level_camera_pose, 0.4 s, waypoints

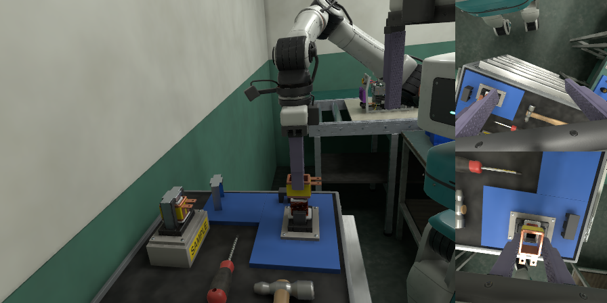R 114 314 619, -1 100 0, 24 1 97, 41. L 276 141 453, 0 100 0, 28 0 -96, 128. Base. Camera 429, -4 35 93, 99 12 0
R529578405499600500524501597041 L569535363500600500528500404128 B500500500

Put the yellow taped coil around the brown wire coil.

R529583405499600500524500597034
